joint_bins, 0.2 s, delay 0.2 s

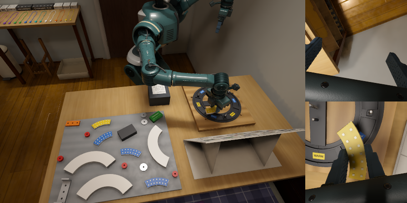R joints 89 62 -84 78 -83 85 -38, 532 -390 103, 12 18 -98, 81 -59 -1, 29. L joints 125 40 -97 107 -60 98 -113, 389 150 265, 0 0 -100, 0 100 0, 110. Torso joints 267. Base. Camera 481 -1032 792, -28 59 -76, 90 44 1

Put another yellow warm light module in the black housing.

129 94 129 84 128 131 105 0 128 128 128 128 128 128 128 255 128 128 128 128
